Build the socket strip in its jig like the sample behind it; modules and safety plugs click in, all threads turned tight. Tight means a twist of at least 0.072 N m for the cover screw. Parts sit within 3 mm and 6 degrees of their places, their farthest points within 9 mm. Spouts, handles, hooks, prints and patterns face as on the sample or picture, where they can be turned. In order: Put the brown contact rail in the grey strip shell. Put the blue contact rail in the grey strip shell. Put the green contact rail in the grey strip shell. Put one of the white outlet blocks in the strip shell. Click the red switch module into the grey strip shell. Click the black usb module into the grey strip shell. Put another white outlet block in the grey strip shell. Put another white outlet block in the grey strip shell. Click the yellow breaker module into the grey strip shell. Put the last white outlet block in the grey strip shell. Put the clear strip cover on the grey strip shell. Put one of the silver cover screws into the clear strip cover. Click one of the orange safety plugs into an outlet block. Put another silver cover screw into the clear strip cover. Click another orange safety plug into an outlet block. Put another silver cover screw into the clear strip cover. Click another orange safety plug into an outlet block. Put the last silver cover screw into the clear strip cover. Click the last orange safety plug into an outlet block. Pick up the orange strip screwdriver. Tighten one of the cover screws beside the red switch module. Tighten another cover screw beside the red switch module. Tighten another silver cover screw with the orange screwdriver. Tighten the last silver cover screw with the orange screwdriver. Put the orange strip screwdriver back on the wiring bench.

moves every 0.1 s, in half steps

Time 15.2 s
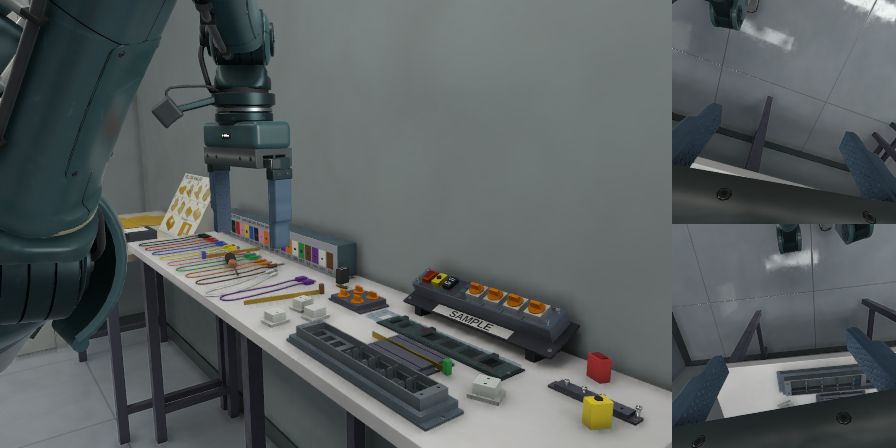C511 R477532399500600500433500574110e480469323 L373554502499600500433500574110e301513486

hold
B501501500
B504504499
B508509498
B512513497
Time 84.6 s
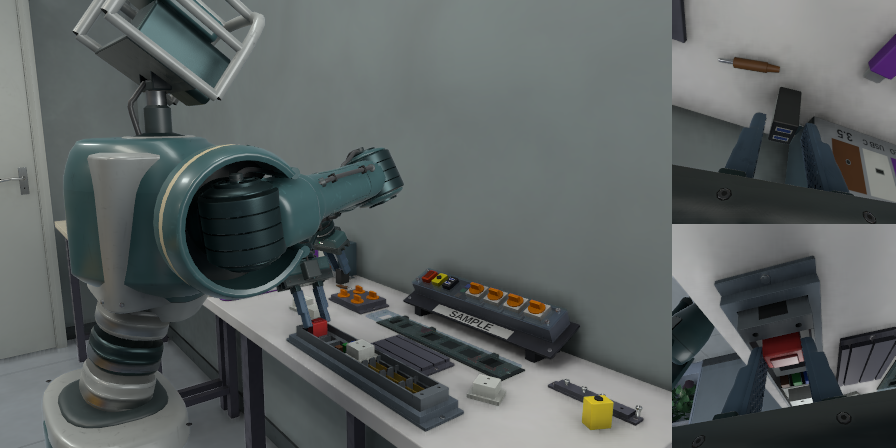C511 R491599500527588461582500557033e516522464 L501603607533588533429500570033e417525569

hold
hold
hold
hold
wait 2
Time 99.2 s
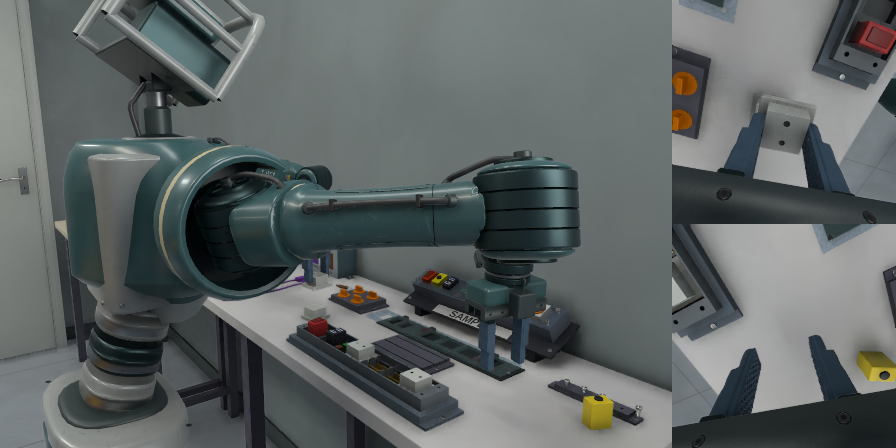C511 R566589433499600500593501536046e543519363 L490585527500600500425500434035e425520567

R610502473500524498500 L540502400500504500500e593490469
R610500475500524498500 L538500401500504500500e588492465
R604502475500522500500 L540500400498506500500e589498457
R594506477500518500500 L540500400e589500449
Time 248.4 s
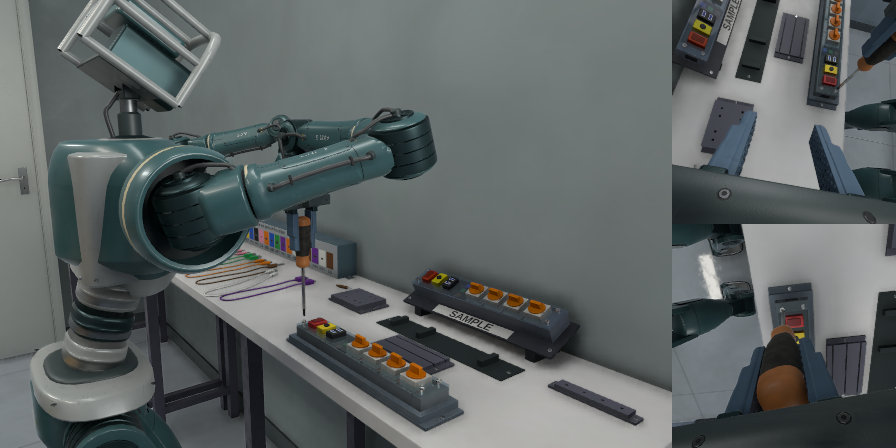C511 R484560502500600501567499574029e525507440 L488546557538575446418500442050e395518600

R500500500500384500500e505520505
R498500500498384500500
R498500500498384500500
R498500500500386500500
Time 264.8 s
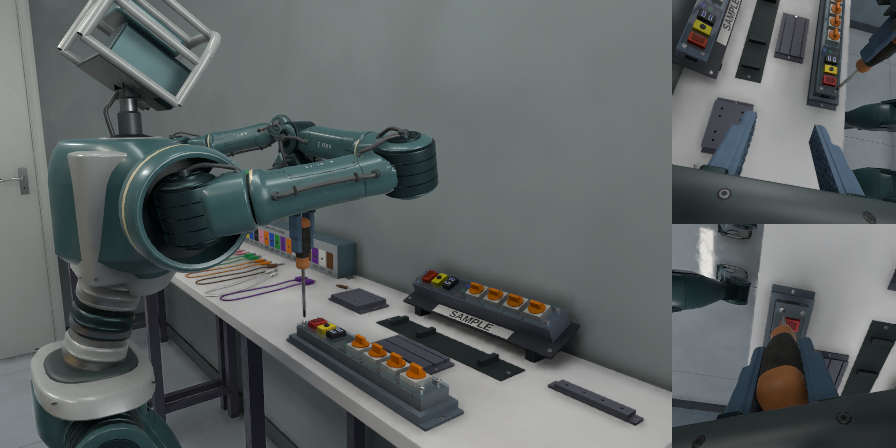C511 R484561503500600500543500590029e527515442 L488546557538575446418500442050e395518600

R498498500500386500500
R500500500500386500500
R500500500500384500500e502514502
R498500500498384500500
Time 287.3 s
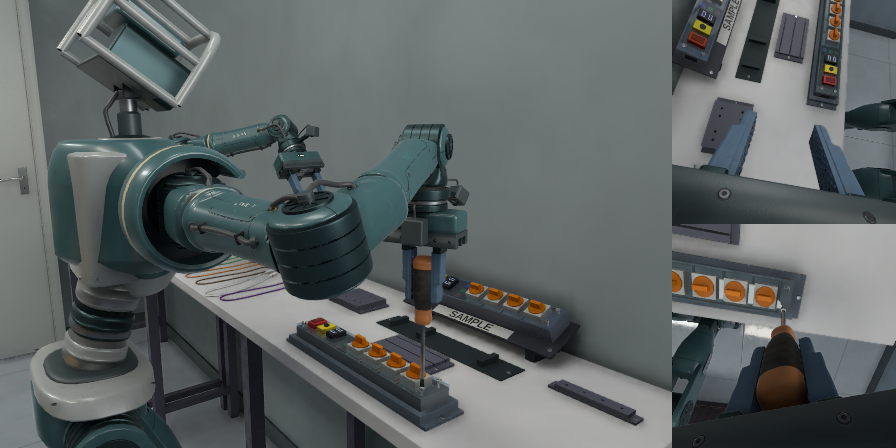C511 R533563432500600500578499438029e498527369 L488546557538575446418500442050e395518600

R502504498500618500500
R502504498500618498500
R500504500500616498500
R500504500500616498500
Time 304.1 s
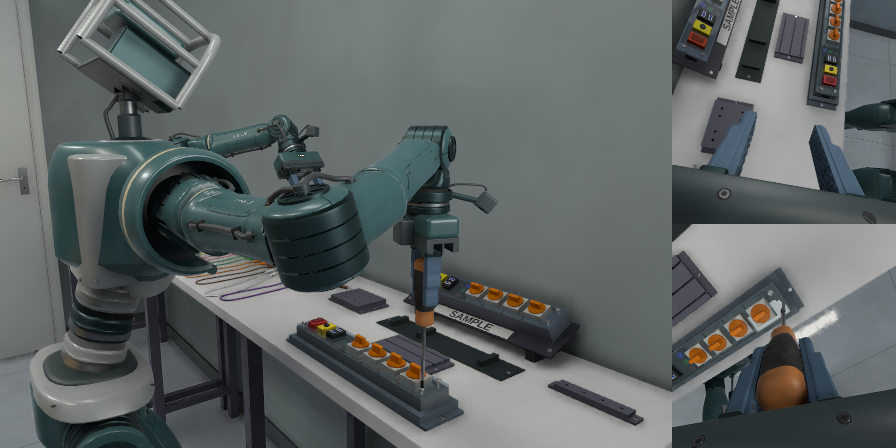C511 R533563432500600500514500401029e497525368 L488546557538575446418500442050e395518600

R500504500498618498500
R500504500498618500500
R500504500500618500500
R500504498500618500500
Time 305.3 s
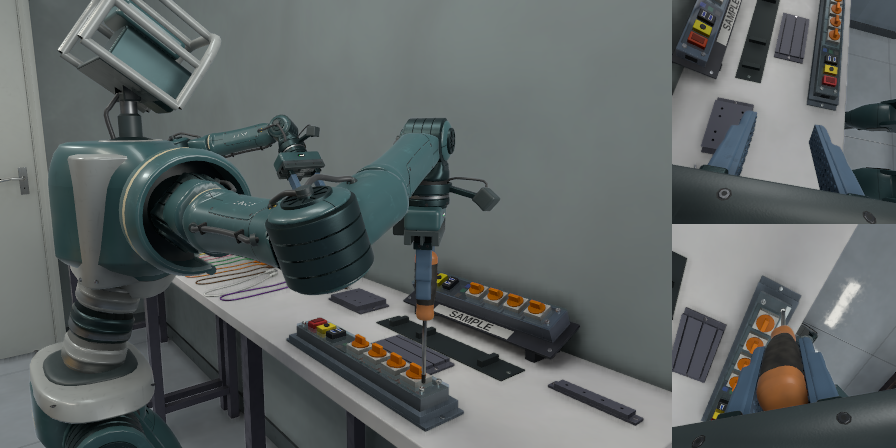C511 R533561431500600499483500401029e498526369 L488546557538575446418500442050e395518600

R502498502500384500500
R500500502500384500500
R500500502500384500500
R500500502500386500500
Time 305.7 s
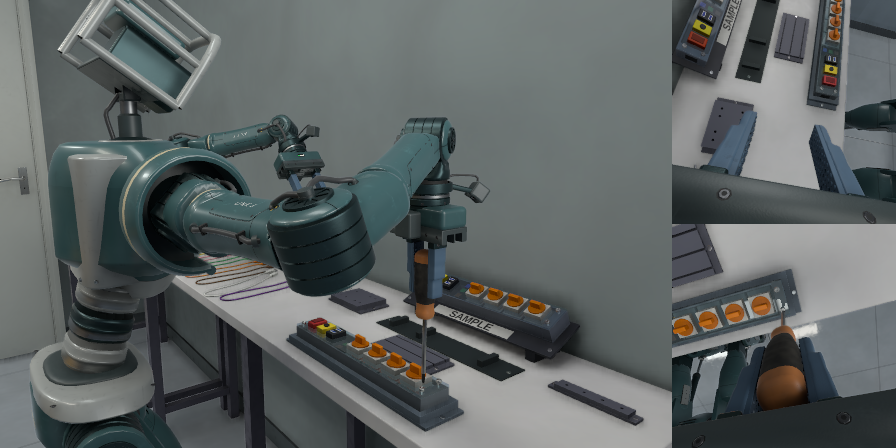C511 R534560432500600500563500422029e499526369 L488546557538575446418500442050e395518600

R500500502500386500500
R500500500500384500500
R500500500500384500500
R500500502500384500500
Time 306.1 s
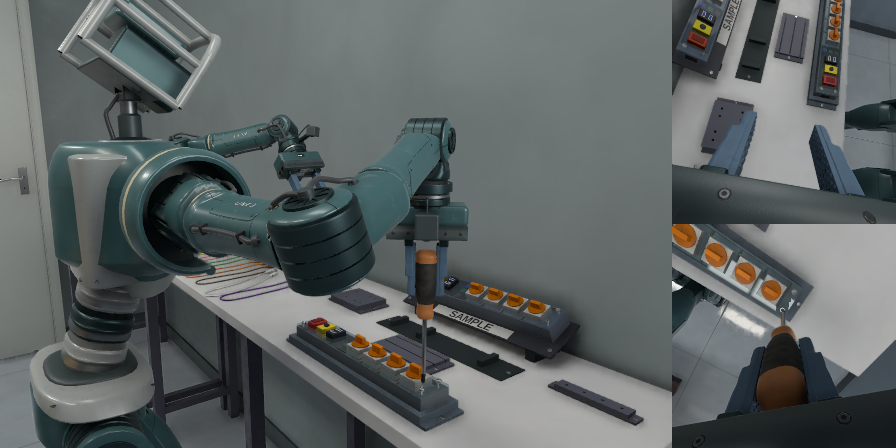C511 R534561432500600500600500494029e499526369 L488546557538575446418500442050e395518600

R498500502500386500500
R498500502500386500500
R498498500500384500500
R498500500500384500500
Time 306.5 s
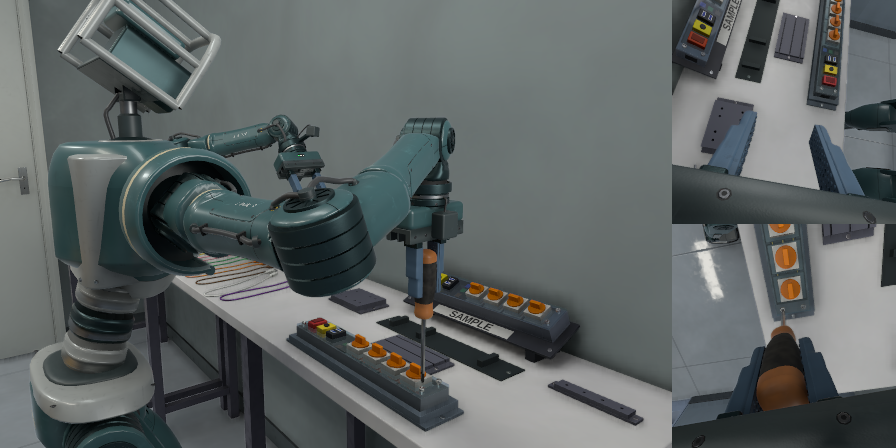C511 R533560432500600500571500570029e499527369 L488546557538575446418500442050e395518600

R498500500500386500500
R498500500500386500500
R498498500500384500500
R500500498500384500500
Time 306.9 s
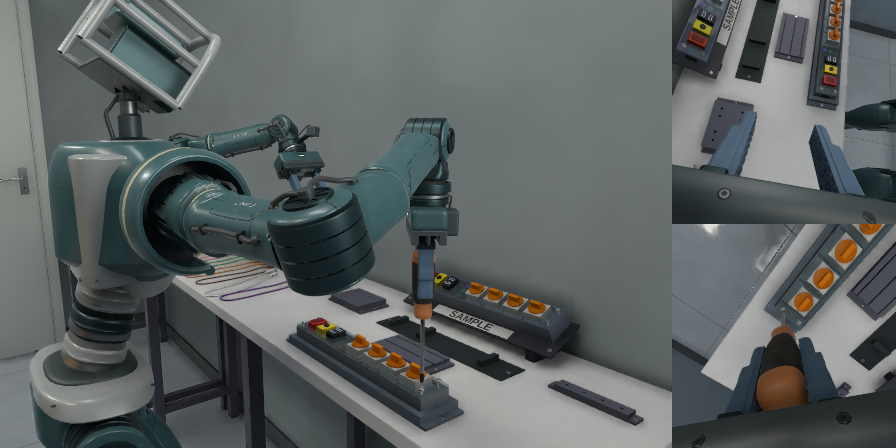C511 R533560432500600500496500600029e499526369 L488546557538575446418500442050e395518600

R500502498500390500500
R500512498500418500500
R498520500500450500500e498498496
R498516500500476500500e500500498
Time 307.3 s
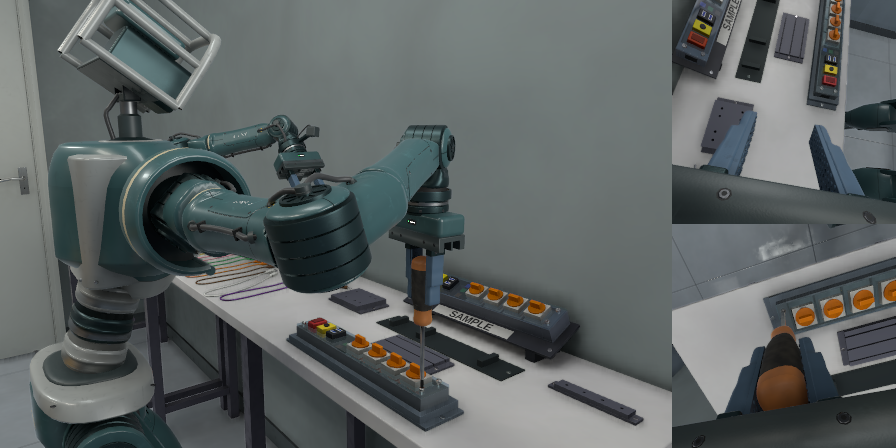C511 R533563432499600500446499584029e498526368 L488546557538575446418500442050e395518600

R500506500e498502498
hold
hold
R500504500500548500500
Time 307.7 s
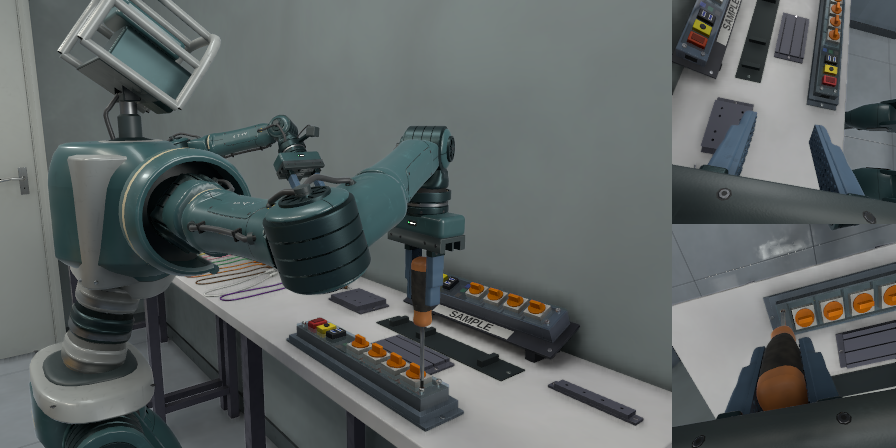C511 R533563432499600500448499585029e498526368 L488546557538575446418500442050e395518600

R500504502500594500500
R502504502500614500500
R502504502500616500500
R502504502500618500500
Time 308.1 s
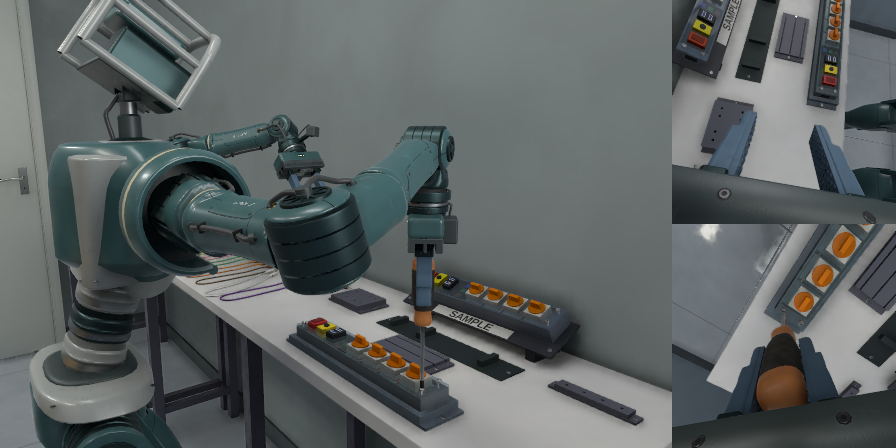C511 R533563432500600500525500597029e498526368 L488546557538575446418500442050e395518600

R502504502500618500500
R502504500500616500500
R504504500500618500500
R504504500500618500500
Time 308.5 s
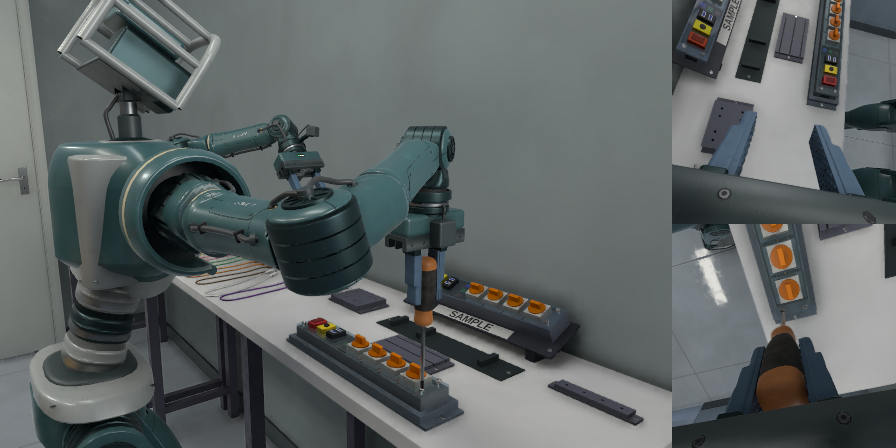C511 R533563432500600500589500546029e498526369 L488546557538575446418500442050e395518600

R502504500500612500500
R502504500500586498500
R502504500500558498500
R502504500500544500500
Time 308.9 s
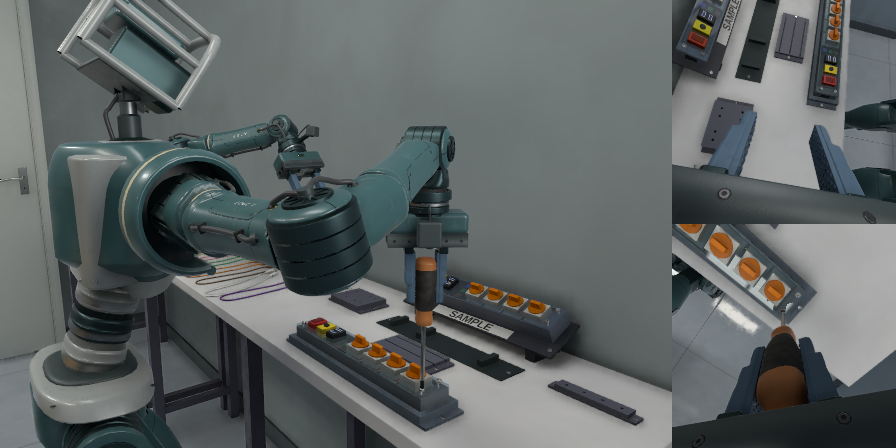C511 R533563432500600500600500493029e498527369 L488546557538575446418500442050e395518600

R502504500502542500500
R502504500500540500500
R502504500500544498500
R502504500500570500500
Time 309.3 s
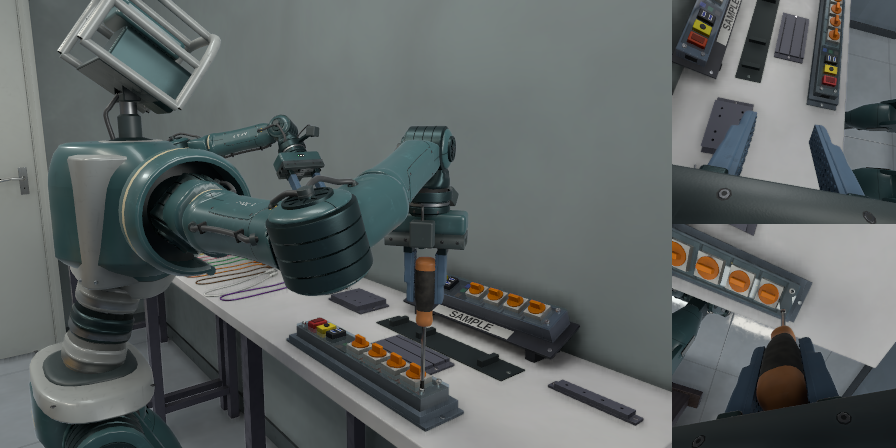C511 R534563432500600500593500462029e498526369 L488546557538575446418500442050e395518600

R502504498500600500500
R502504498500614498500
R500504498500616498500
R500504498500616498500
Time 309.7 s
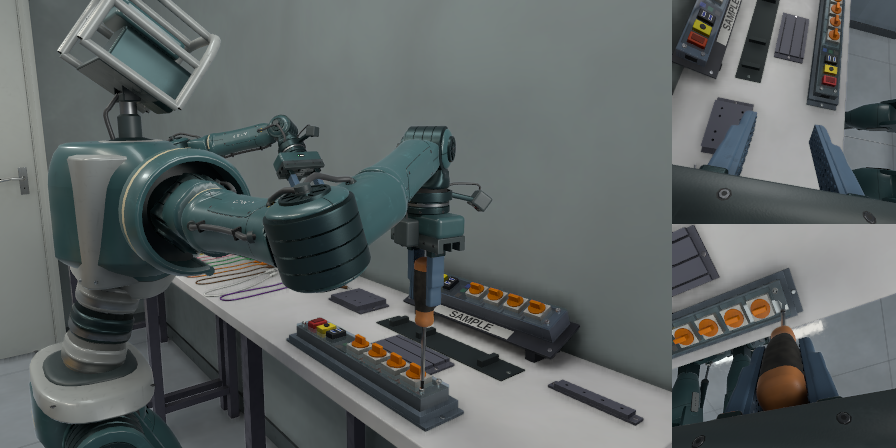C511 R533563432500600500538500407029e498526368 L488546557538575446418500442050e395518600

R502504498500618500500
R502504498500618500500
R500504500500618500500
R500504500498618498500
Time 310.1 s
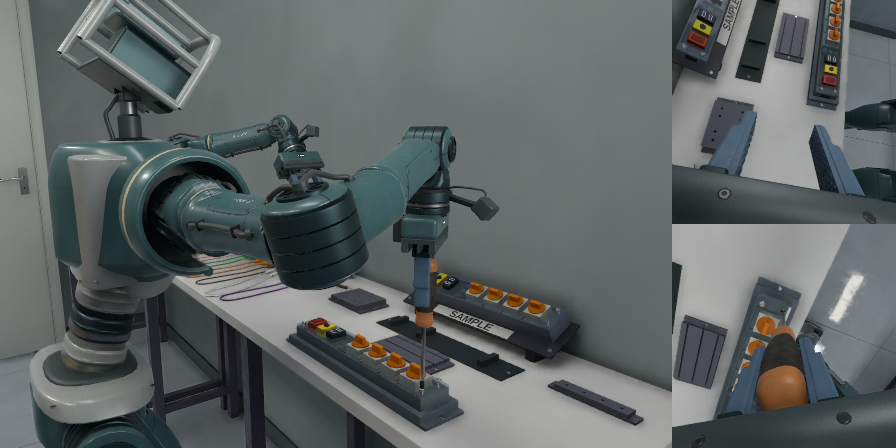C511 R533563432500600500456500410029e497525368 L488546557538575446418500442050e395518600

R500504500498618500500
R500504500500616500500
R498502500500608500500
R500492500
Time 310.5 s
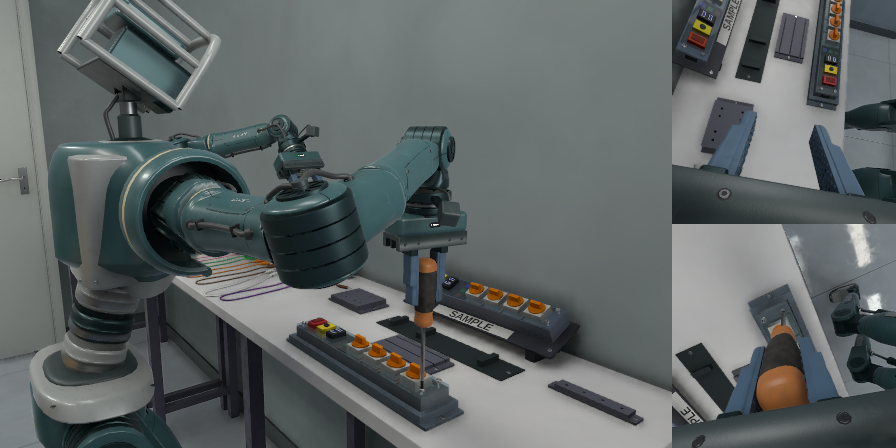C511 R533563432500600500406500466029e497525368 L488546557538575446418500442050e395518600

R502482500500502500500
R502482498500442500500
R500492500500404498500
R502498500500388498500
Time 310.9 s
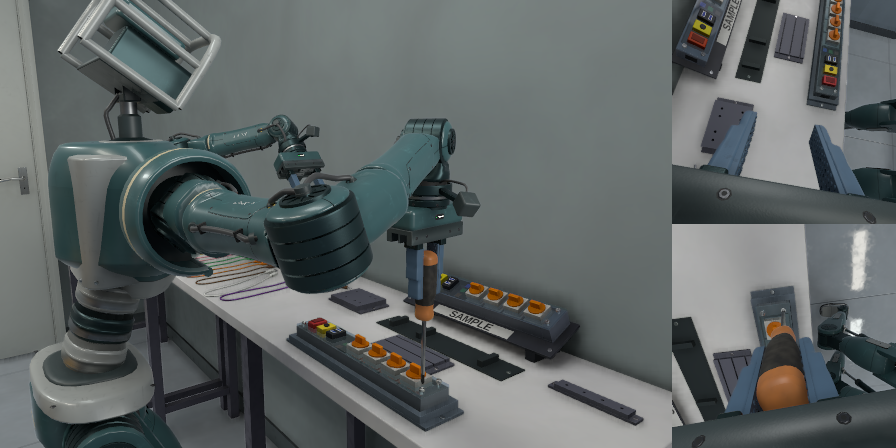C511 R533561432500600500431500427029e498526368 L488546557538575446418500442050e395518600

R502500500500386500500
R502500500500386500500
R502500502500386500500
R502498502500386498500
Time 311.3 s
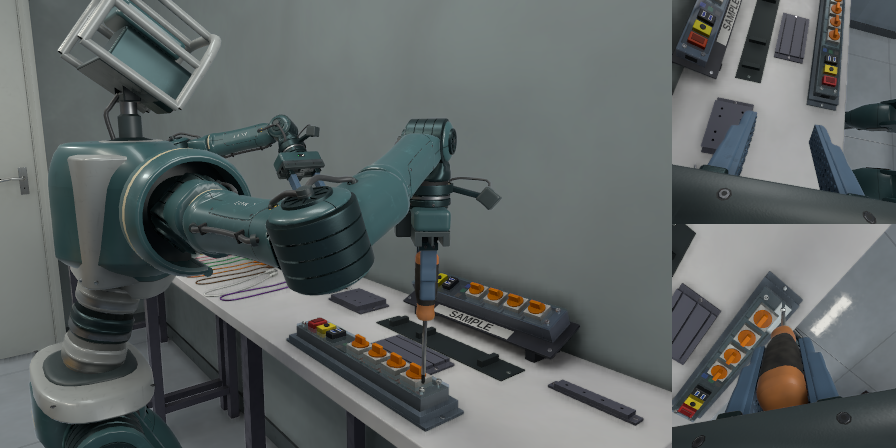C511 R534561432500600500507500400029e498526369 L488546557538575446418500442050e395518600

R500500502500384498500
R500500502500384500500
R500500502500386500500
R500500502500386500500
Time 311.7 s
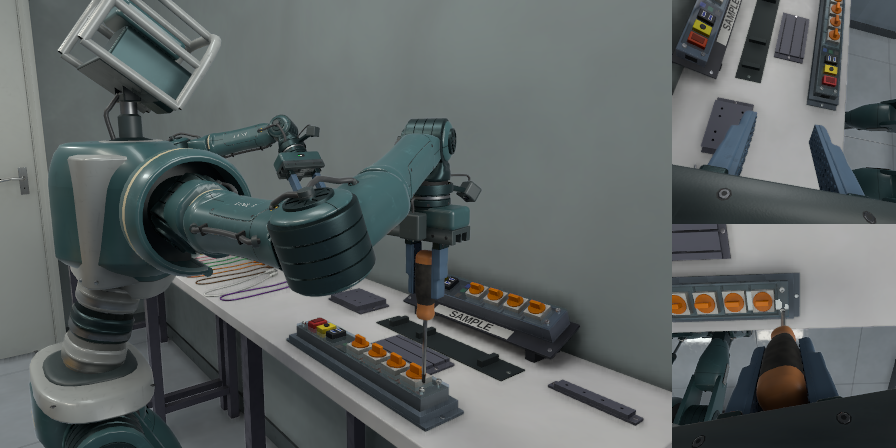C511 R534561432501600500579500439029e499527369 L488546557538575446418500442050e395518600

R500500502500386500500
R500500502500384500500
R500500500500384500500
R498498500500384500500
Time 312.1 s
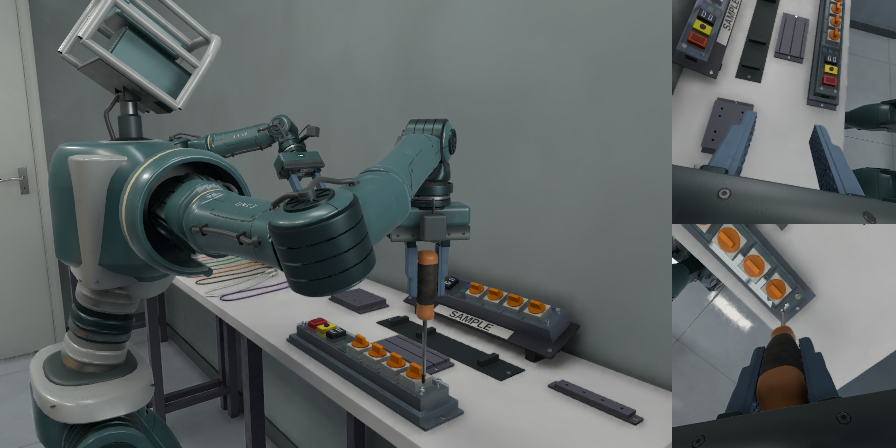C511 R534561432500600500598500518029e499527369 L488546557538575446418500442050e395518600

R496498500500384500500
R498500502500386500500
R498500500500386500500
R498500500500384500500
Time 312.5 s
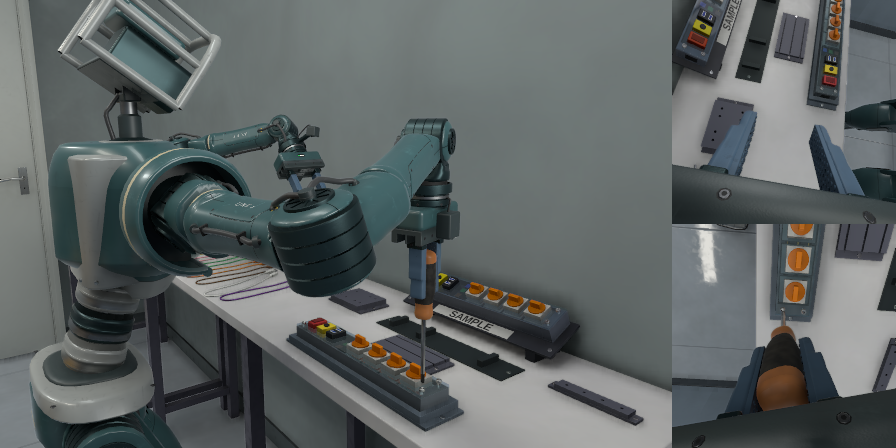C511 R533561432500600500553500585029e499527369 L488546557538575446418500442050e395518600

R498500500500384500500
R498500500500386500500
R498502498500392500500
R498512498500418500500
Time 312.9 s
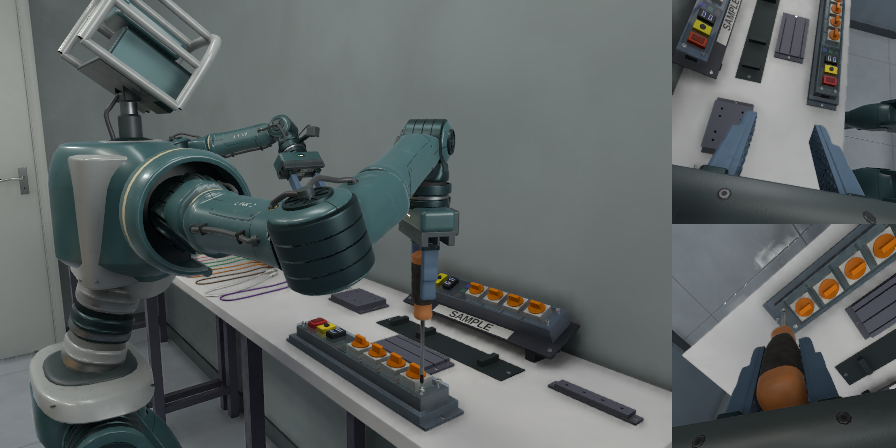C511 R533561432499600500476499597029e498526369 L488546557538575446418500442050e395518600

R500522498500450500500e495496495
R500518498500476500500e498498496
Re498500496
hold
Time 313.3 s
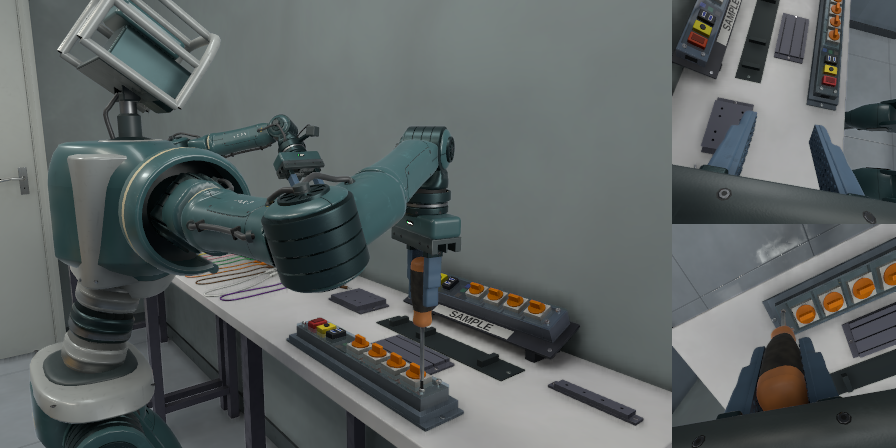C511 R533563432500600501461499592029e497526368 L488546557538575446418500442050e395518600

R500504500500500500500
R500504502500508500500
R500504502500546500500
R502504502500590500500
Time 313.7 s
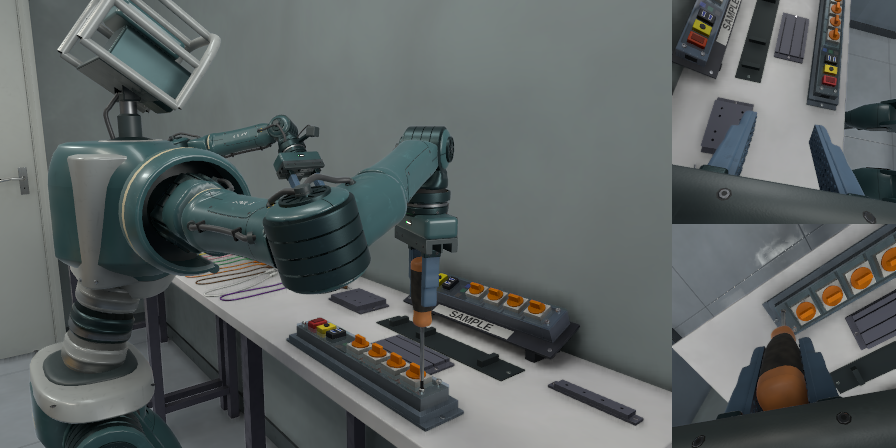C511 R533563432500600500482500598029e498526368 L488546557538575446418500442050e395518600

R502504502500612500500
R502504502500616500500
R502504502500618500500
R504504500500618500500
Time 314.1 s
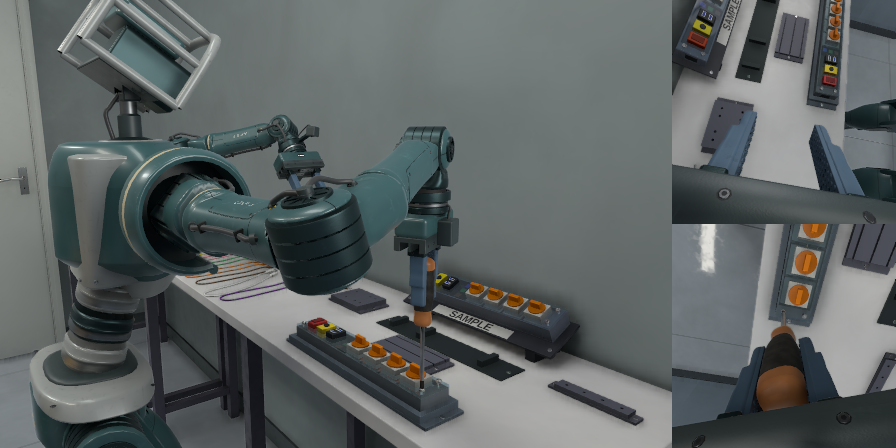C511 R533563432500600500560500580029e498526369 L488546557538575446418500442050e395518600

R504504500500618500500
R504504500500618500500
R502504500500618500500
R502504498500616498500
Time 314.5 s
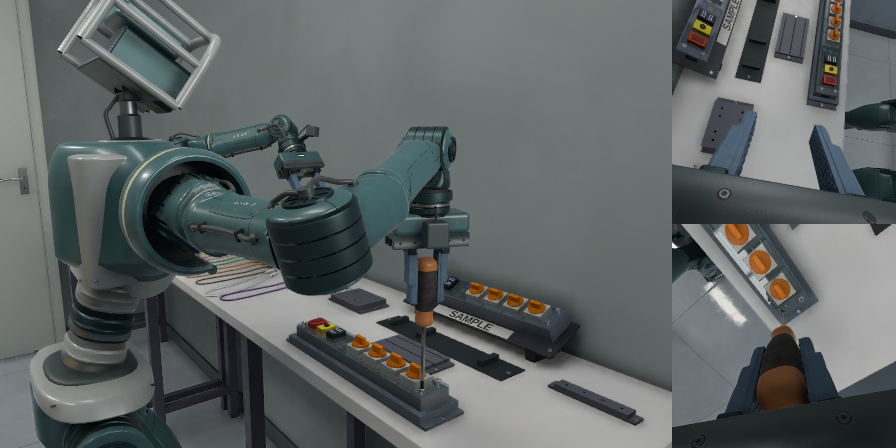C511 R534563432500600500600500509029e498526369 L488546557538575446418500442050e395518600

R502504498500616498500
R502504498500618500500
R502504498500618500500
R502504498500618500500
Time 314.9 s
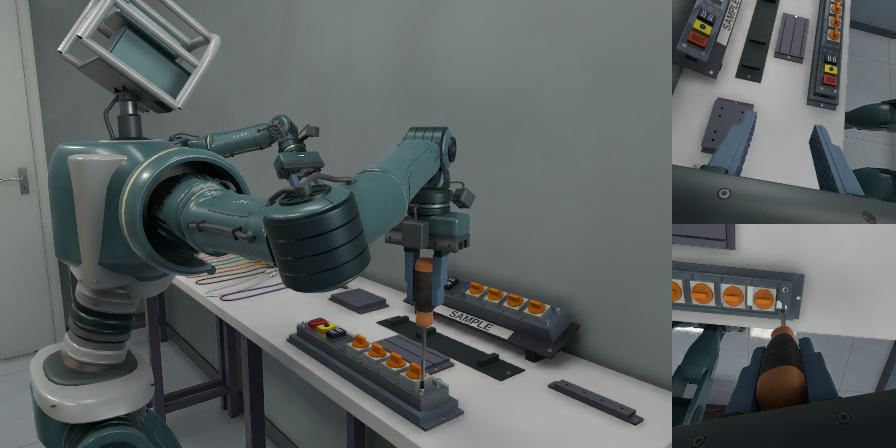C511 R534563432500600500574500432029e498526368 L488546557538575446418500442050e395518600

R502504498500618500500
R502504498500618500500
R500504498498618500500
R500504498498618498500
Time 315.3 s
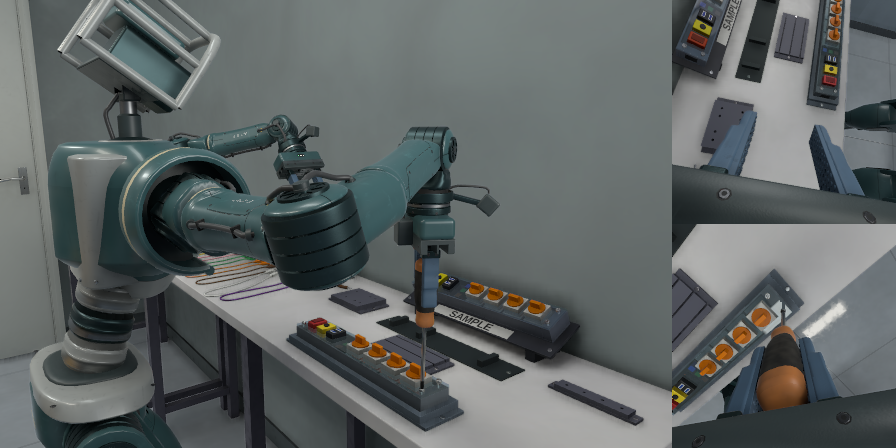C511 R533563432500600500499500400029e497525368 L488546557538575446418500442050e395518600

R500504498498618498500
R500504498500618500500
R500504498500618500500
R498504500498618500500
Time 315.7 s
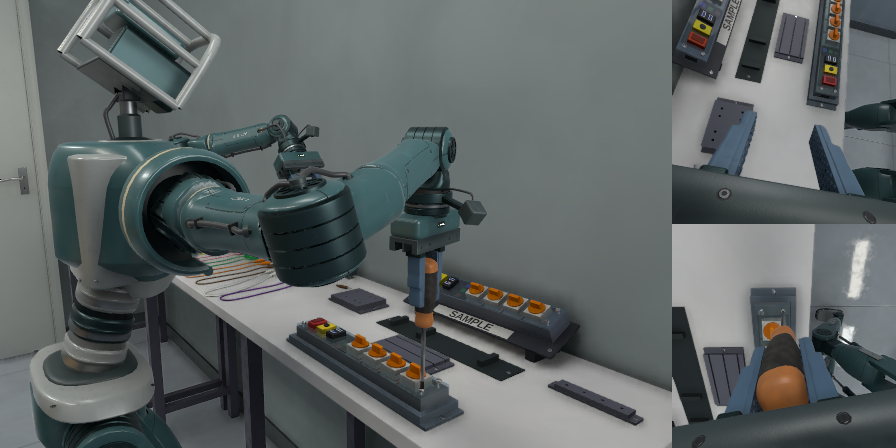C511 R533563431500600500425500434029e497524368 L488546557538575446418500442050e395518600

R498504500498616500500e504506502
R498502500498608500500
R500492500
R500482500500500500500
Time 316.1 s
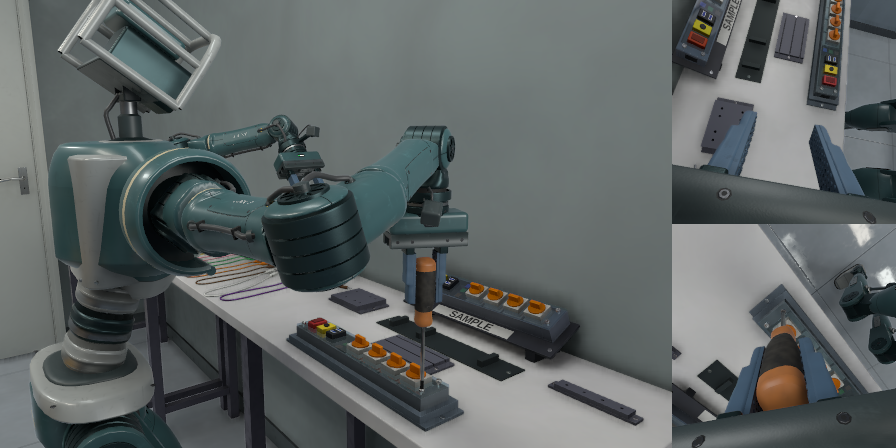C511 R533563432499600500401499484029e497525368 L488546557538575446418500442050e395518600

R502482498500444500500
R502492498500406500500
R502498500500388498500
R502498500500384498500
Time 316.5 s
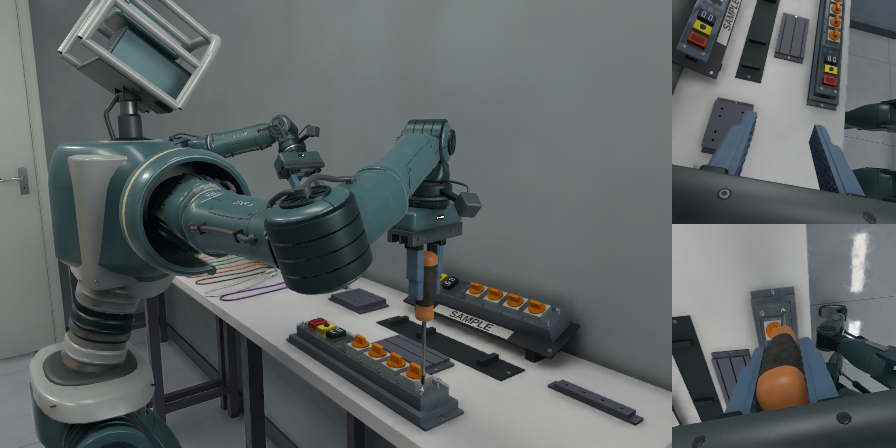C511 R533561431500600500433500426029e498526368 L488546557538575446418500442050e395518600

R502498500500386500500
R502500502500386500500
R502500502500384500500
R502500502500384500500
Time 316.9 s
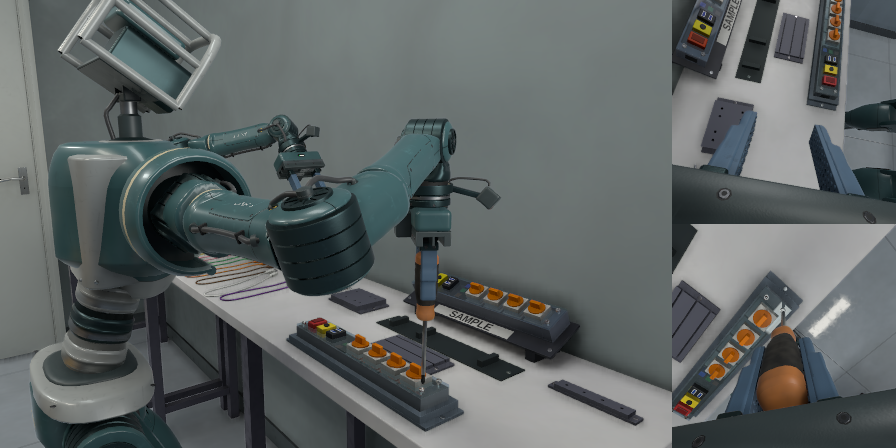C511 R534561432500600500510500401029e498526369 L488546557538575446418500442050e395518600

R502500502500384500500
R500500502500386500500
R500500502500386500500
R500500502500384500500
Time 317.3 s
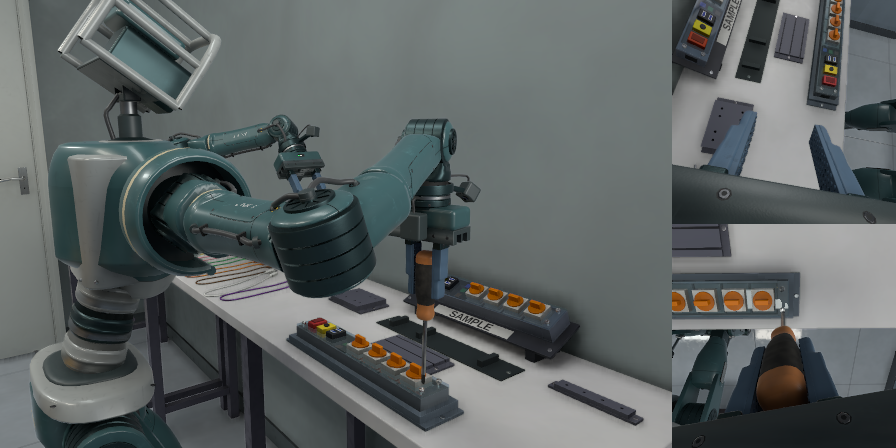C511 R534561432500600500581500441029e499527369 L488546557538575446418500442050e395518600

R500500502500384500500
R498500502500384500500
R498500502500384500500
R498498502500386500500
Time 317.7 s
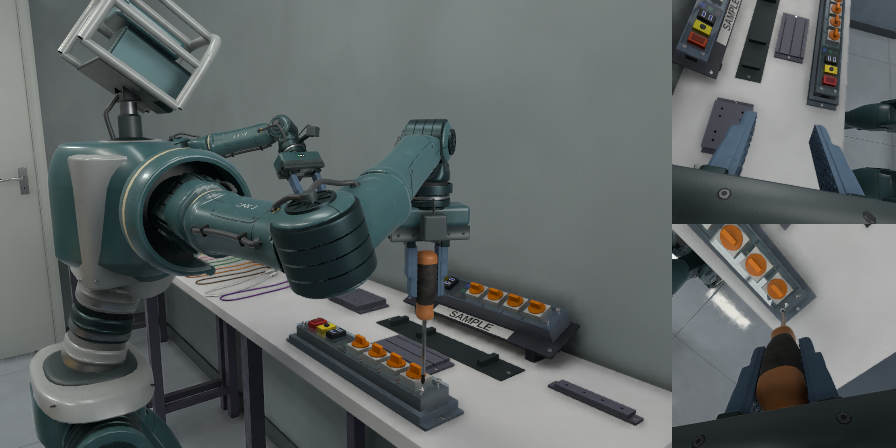C511 R534561432500600500598500521029e499527369 L488546557538575446418500442050e395518600

R498498500500386500500
R498500500500386500500
R498500500500384500500
R498500500500384500500
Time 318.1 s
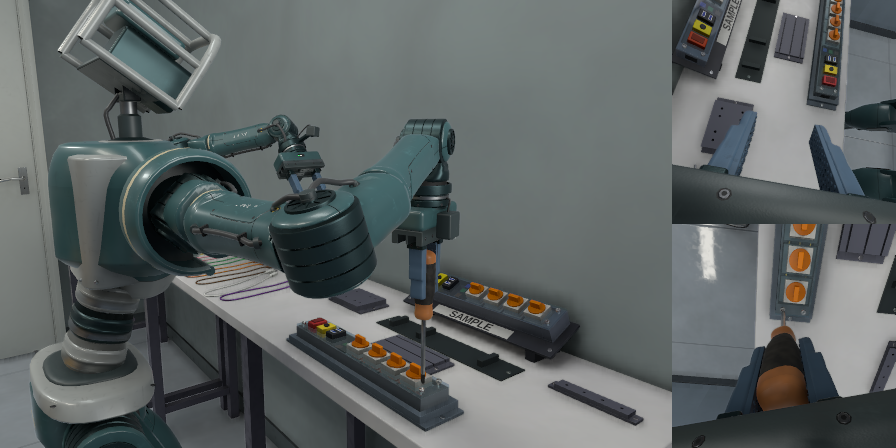C511 R533561433500600500550500586029e499527369 L488546557538575446418500442050e395518600

R498500498500384500500
R498502498500390500500
R498512500500418500500
R498522500500450500500
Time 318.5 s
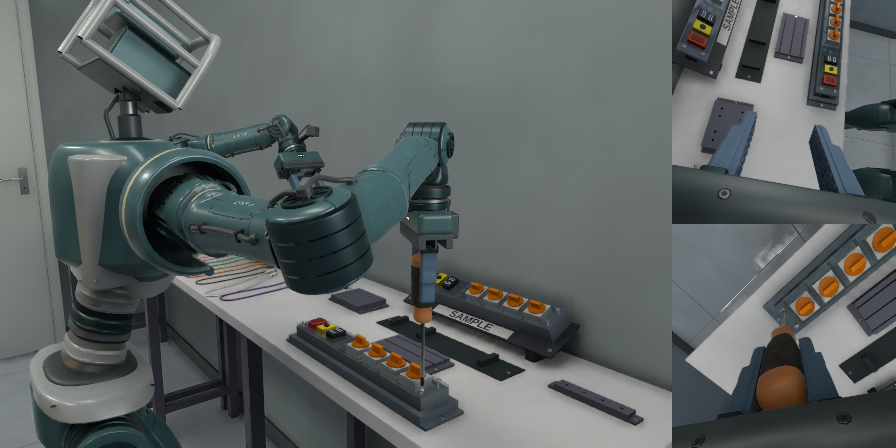C511 R533563432500600500485500599029e498526369 L488546557538575446418500442050e395518600

R500516498500476500500
R500506500
R500504500
hold
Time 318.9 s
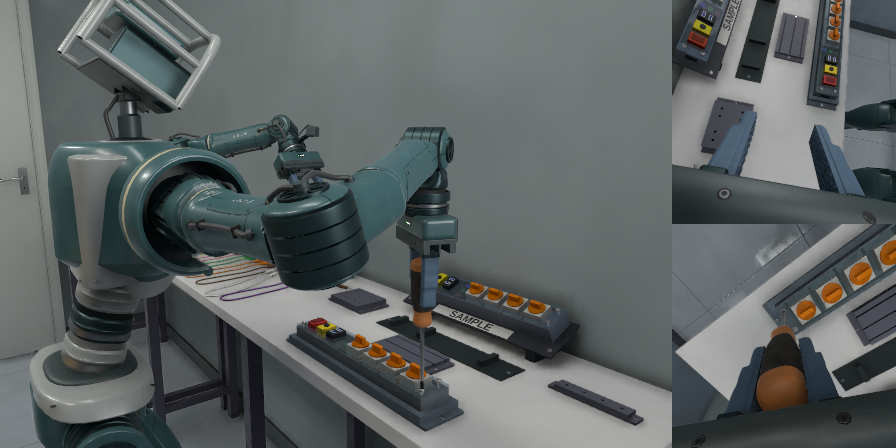C511 R533564432500600500478500598029e497525368 L488546557538575446418500442050e395518600

R500504500500508500500
R500504500500548500500
R502504502500590500500
R502504502500612500500
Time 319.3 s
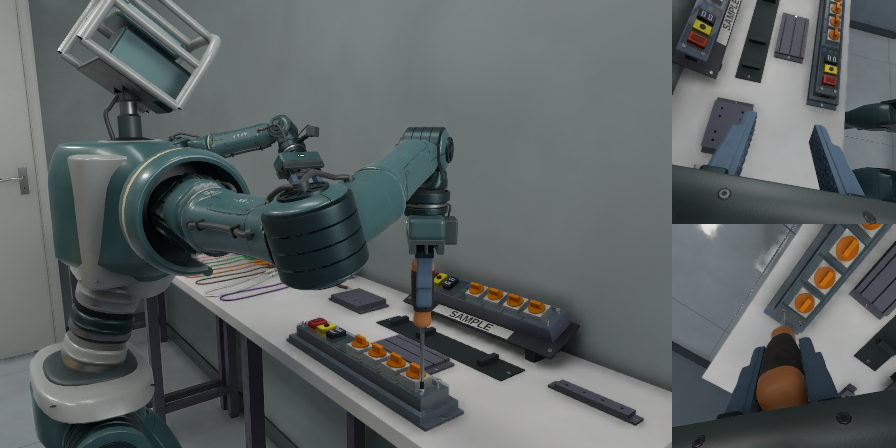C511 R533564432500600500520500598029e497525368 L488546557538575446418500442050e395518600

R502504502500616500500
R502504500500618500500
R504504500500618500500
R504504500500618500500
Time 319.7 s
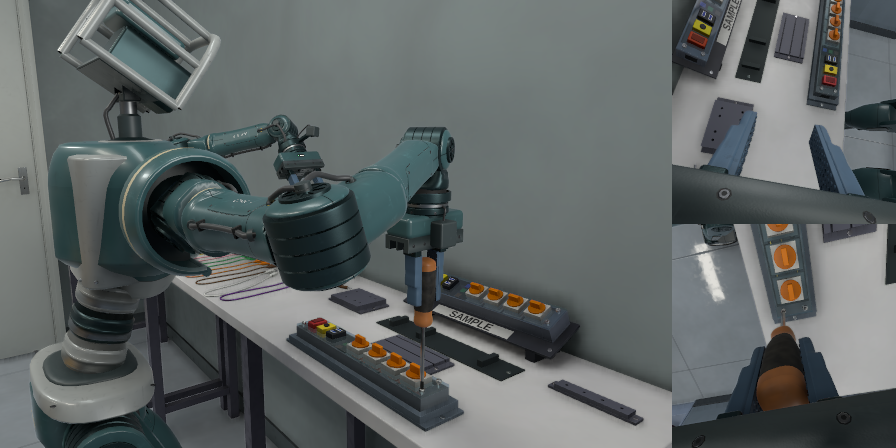C511 R533564432500600500586500551029e498525368 L488546557538575446418500442050e395518600

R504504500500618500500e502502500
R502504498500618500500
R502504498500616500500
R502504498500618500500
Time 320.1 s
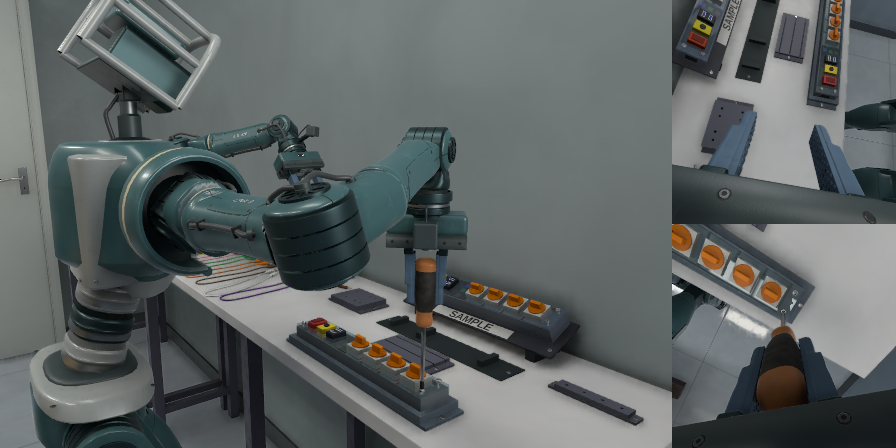C511 R534564432500600500596500471029e498525368 L488546557538575446418500442050e395518600

R502504498500618500500
R502504498500618500500e502502500
R502504498500618500500
R500504498498618500500
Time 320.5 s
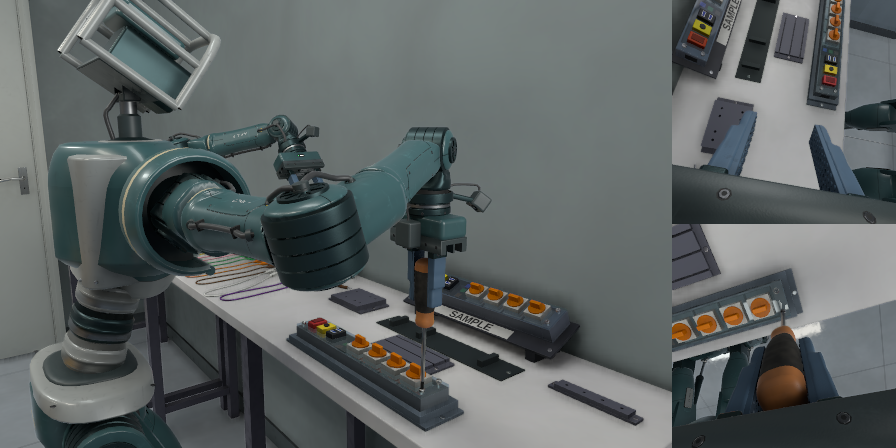C511 R534564432500600500542501409029e497525368 L488546557538575446418500442050e395518600

R500504498498618498500
R500504498498618498500
R502500500500486500500
R502500500
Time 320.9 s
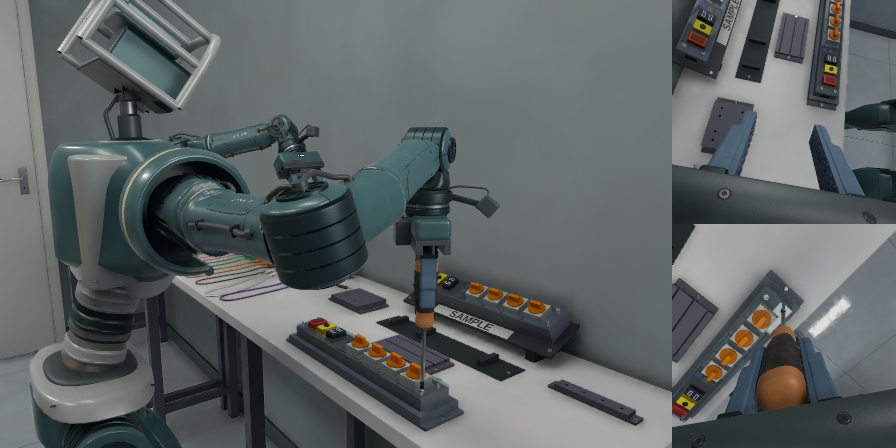C511 R533564432500600500512500401029e497525368 L488546557538575446418500442050e395518600

hold
hold
hold
R500502498500538500500
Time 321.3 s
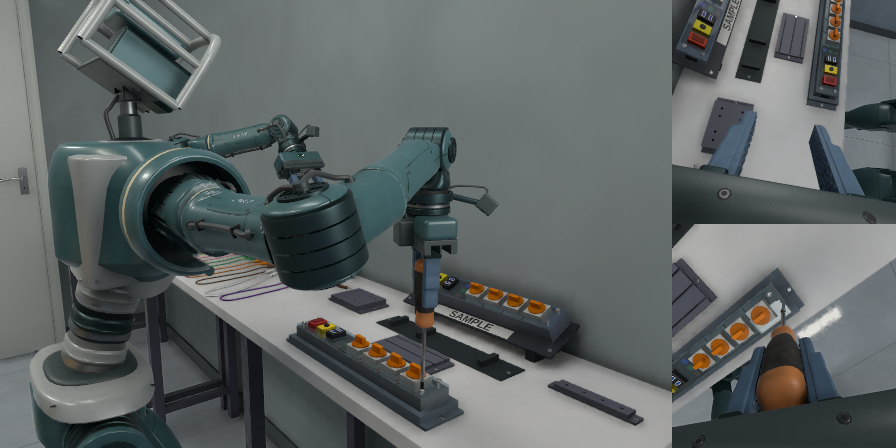C511 R533564432500600500517500401029e497525368 L488546557538575446418500442050e395518600

R502502498500572500500
R502502498500556500500
R502502500500522500500
hold
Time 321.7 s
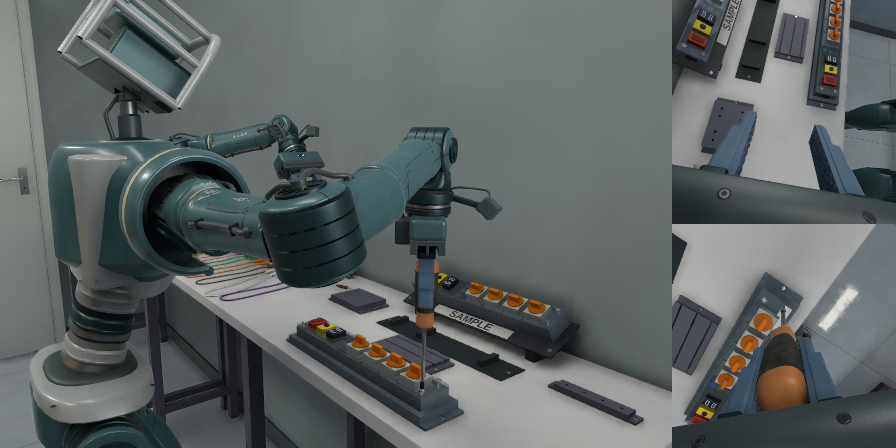C511 R533564431499600501485500401029e497524368 L488546557538575446418500442050e395518600

hold
R500502500500494498500
R500498500500488498500
R502484500500488498500
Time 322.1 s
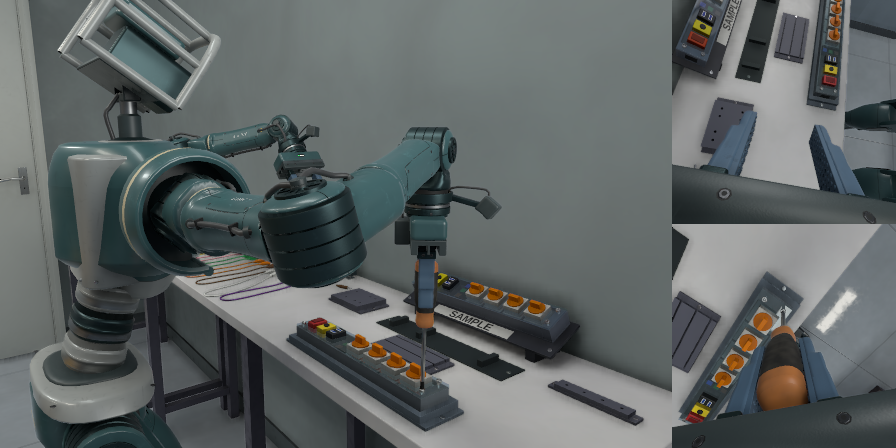C511 R533563431500600500490500400029e497524368 L488546557538575446418500442050e395518600

R504468500498492498500
R511464507498494500500
R518470514500492500500e542544531
R524476519500492500500e540528533 Le500502500
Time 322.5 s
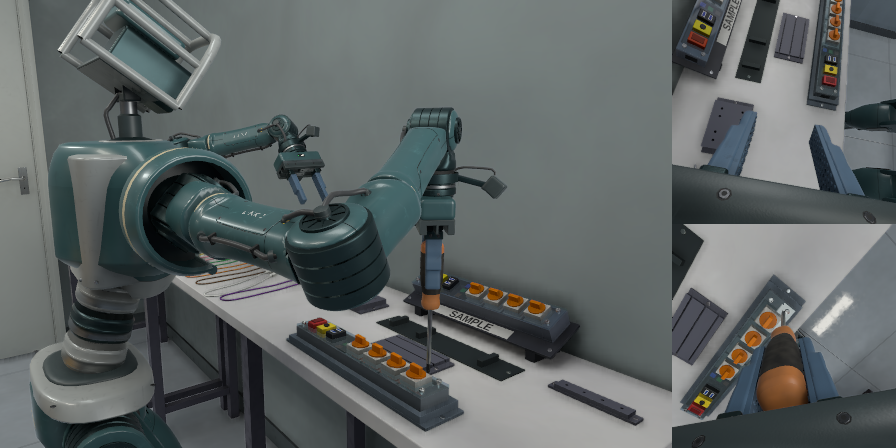C511 R536557433500600500495500400029e502531372 L488546557538575446418500442050e395518600

R529484521498492498500e538514532
R529492523498484498500e530502529 Le500504500
R518500514500446500500e514498512
R507500505500410500500e504494502
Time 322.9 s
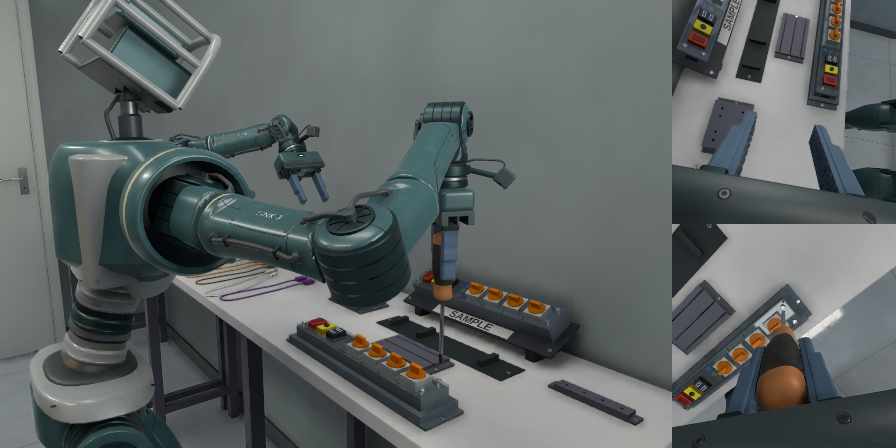C511 R541555437500600499523499403029e508532378 L488546557538575446419500442050e395519600

R500500500500392498500
R498498500500388498500
R500500500500388500500
R500500500500388500500
